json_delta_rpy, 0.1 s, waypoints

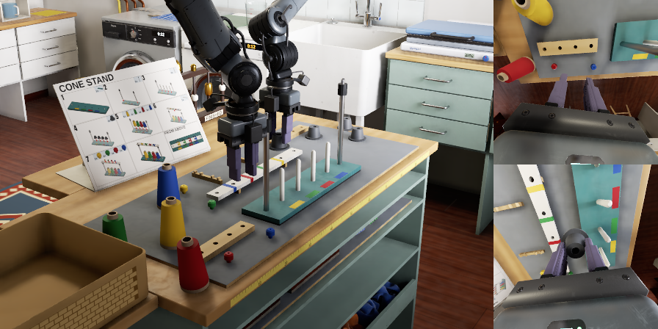R 293 11 151, 1 1 -100, -100 0 -1, 36. L 181 318 185, 0 0 -100, -25 -97 0, 33. Base. Camera -615 1397 742, 55 -75 -37, -81 -59 -1

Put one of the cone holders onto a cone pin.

{"right": {"position": {"x": -52.7, "y": 72.9, "z": 10.0}, "rotation": {"roll": -0.3, "pitch": 0.3, "yaw": -0.3}, "grip": 0.33}, "left": {"position": {"x": -0.1, "y": -0.8, "z": 0.7}}, "base": {"forward": 0.0, "left": 0.2, "turn_left": 0.0}}
